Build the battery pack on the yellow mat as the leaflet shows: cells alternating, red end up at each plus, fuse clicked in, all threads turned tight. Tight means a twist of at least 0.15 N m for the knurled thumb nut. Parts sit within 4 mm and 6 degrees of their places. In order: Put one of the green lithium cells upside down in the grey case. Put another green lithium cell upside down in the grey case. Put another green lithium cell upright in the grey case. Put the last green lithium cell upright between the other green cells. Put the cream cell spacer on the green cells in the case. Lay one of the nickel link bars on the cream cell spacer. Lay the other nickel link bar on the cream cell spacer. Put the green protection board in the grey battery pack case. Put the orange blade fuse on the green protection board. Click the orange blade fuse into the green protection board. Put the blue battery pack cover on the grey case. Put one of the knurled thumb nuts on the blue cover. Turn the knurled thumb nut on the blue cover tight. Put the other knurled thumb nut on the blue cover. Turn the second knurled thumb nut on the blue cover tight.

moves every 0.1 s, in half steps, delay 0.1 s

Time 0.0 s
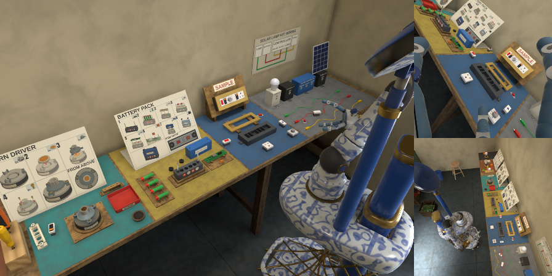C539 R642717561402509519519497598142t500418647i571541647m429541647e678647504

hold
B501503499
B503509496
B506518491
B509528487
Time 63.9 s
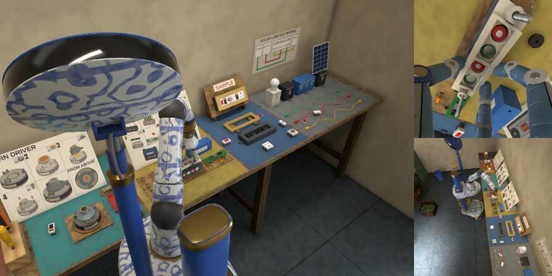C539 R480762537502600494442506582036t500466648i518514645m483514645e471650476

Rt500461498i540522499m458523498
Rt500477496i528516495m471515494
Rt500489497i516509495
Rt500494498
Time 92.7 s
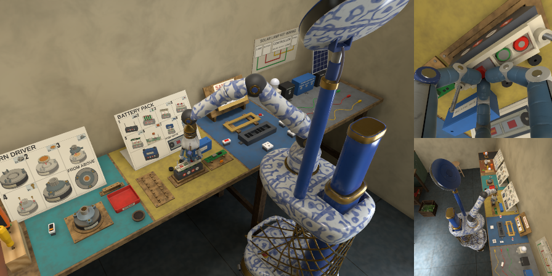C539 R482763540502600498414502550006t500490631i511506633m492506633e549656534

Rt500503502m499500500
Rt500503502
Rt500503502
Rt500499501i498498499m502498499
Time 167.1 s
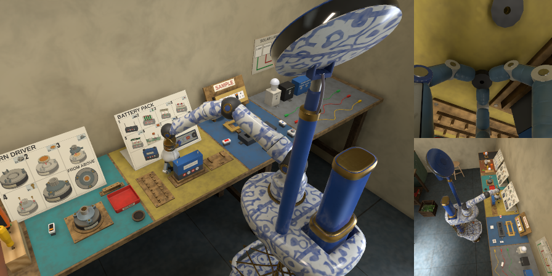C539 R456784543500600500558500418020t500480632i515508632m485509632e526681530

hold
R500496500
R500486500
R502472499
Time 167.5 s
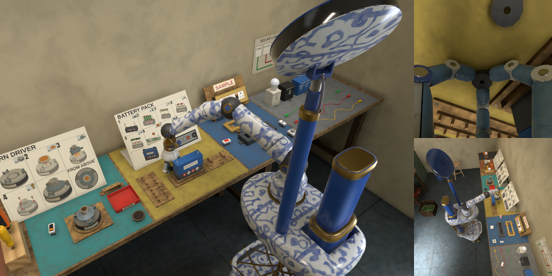C539 R456783543500600500558500418020t500480632i516508632m485509631e526681530

R502450499
R500432500
R500412500
R502398499499500498500
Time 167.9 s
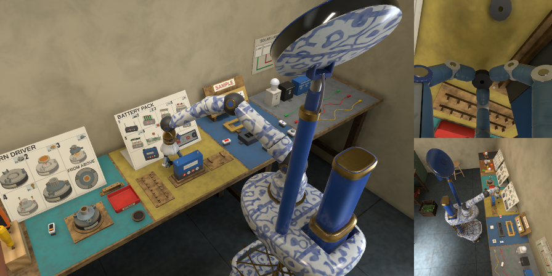C539 R456772543499600500558501418020t500480632i516508632m485509631e528675529

R502388499
R504388494499496498500
R522408467499482498500
R538432440500468500500
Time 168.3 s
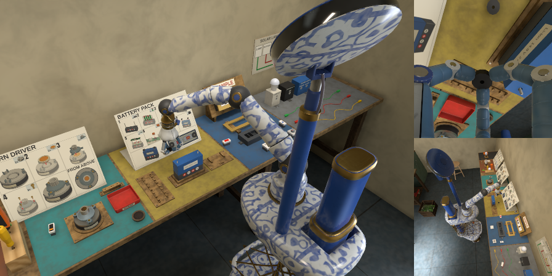C539 R458747540500600500562500421020t500480632i516508632m485509631e535662524

R546464427500462500500
R546492431499462498500
R527518457499476498500
R511532483
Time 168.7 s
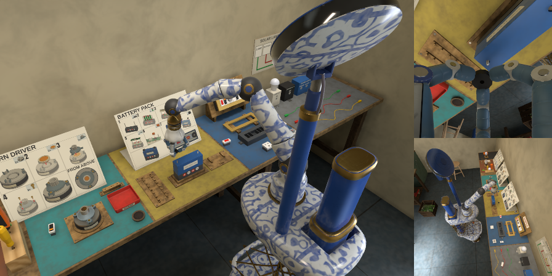C539 R466743527499600500579501439020t500480632i516508632m485509631e543653521

R501524497
Ri494497496m505497498
hold
hold
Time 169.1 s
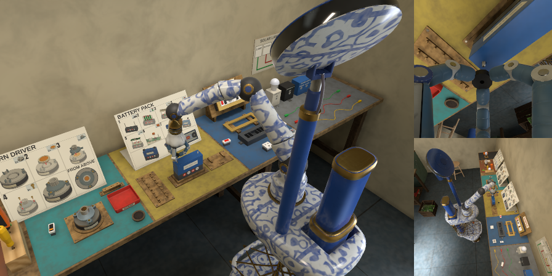C539 R466746527500600500579500439021t500480632i515508632m484509632e542654522

R501516502
R503530501
R502530499
R502522499
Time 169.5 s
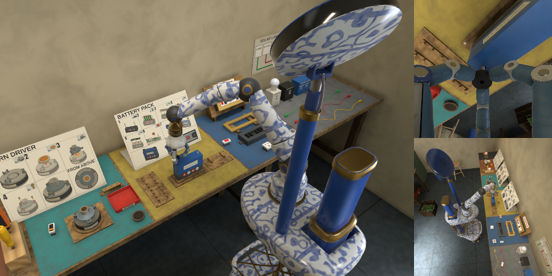C539 R466751527500600500579500439021t500480632i515508632m484509632e541655523

R500516500500500500500
R500514500
hold
hold
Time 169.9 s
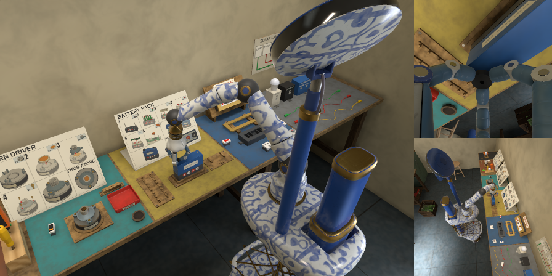C539 R466754527500600500579500439021t500480632i515508632m484509632e540656523

hold
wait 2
R500498500500510500500m506496496
R500498500500528500500
R500500500500564500500
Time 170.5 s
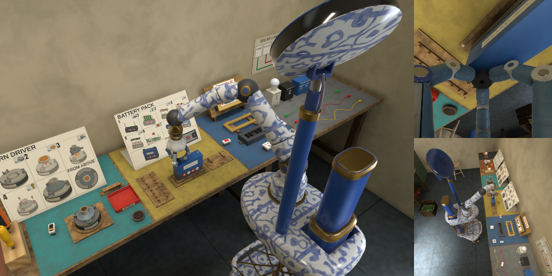C539 R466754527500600500576500435021t500480632i515508632m484509632e540656522

R500500500497598499500
R503500501497612499500
R501500502497616499500
R503500501497618499500
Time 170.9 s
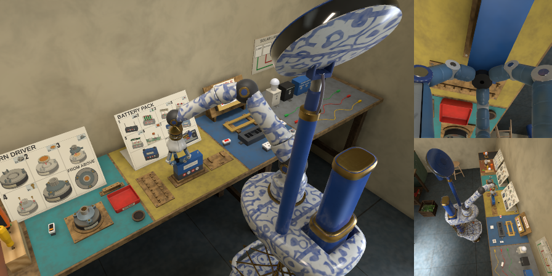C539 R466754527500600500514500401020t500481632i515508632m484509632e538653516

R503500501497616499500
R503500501497616499500
R503500501497616499500
R503500501497618499500
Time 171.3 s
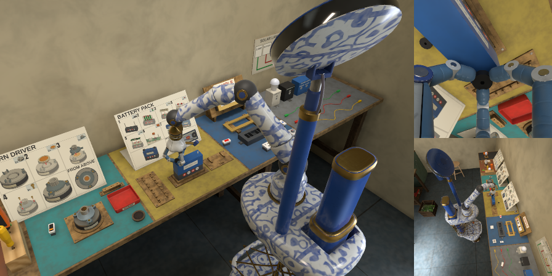C539 R466754527500600500433500426020t500481631i515509632m484509632e536651510

R503502501499618498500
R503502501499618498500
R503500501497616499500
R503500501498616501500
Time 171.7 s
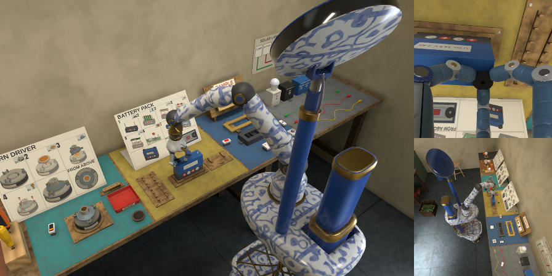C539 R466754527500600500400500494020t500481631i516509632m485509632e534651505

R503502501498618501500
R504502501497616499500
R504502501497616499500
R503502501497616499500
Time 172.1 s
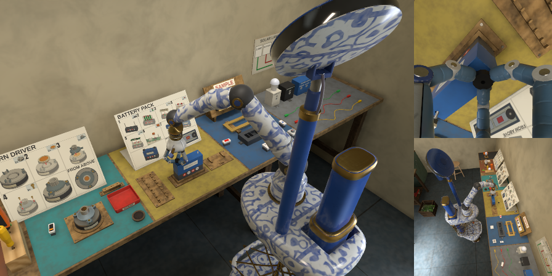C539 R466754527500600500439500579020t500481631i516509632m485509631e531650498

R502502499498612501500
R500500500500490500500
hold
R501500502
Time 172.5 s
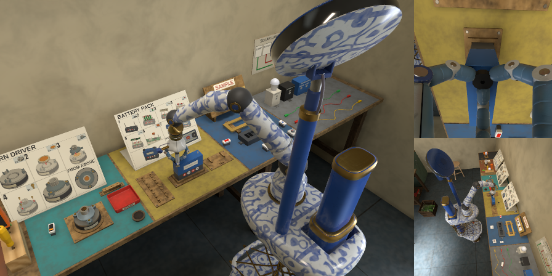C539 R466754527500600499466501594020t500481631i516509632m485508631e530650497

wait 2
Rt500503498i494497497m504497497
Rt500501499i497498499m502499499
Rt500499500i501500500m500500501
Rm499500500
Rt500498500i501501500m498501500
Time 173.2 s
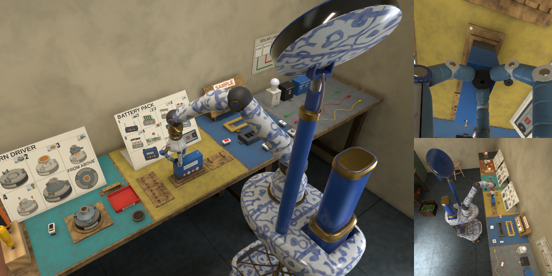C539 R466754527500600500464501593023t500479632i517509632m484509632e530650497

Rt500498500i502501500
Rt500496500i503502500m496502500
Rt500498500m497502500
Rt500498500i502502500m497502500
hold
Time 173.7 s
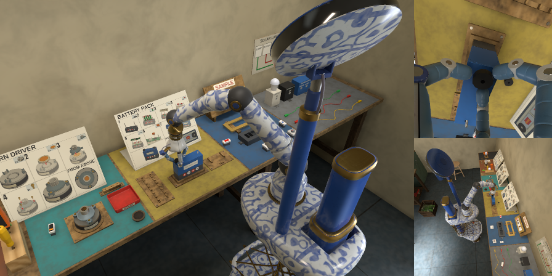C539 R466754527500600499464501593032t500475632i521512632m480511632e530650497

Rt500499501i501501500m498501501
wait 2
R500498500500488500500
R500498500503472501500
R500500500503440501500
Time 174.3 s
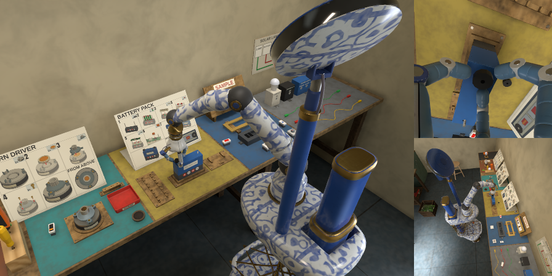C539 R466754527500600500455500589033t500475633i521512632m479512633e531650498

R500500500502408499500
R501500502502392499500
R500498500501388502500
R500498500501388502500
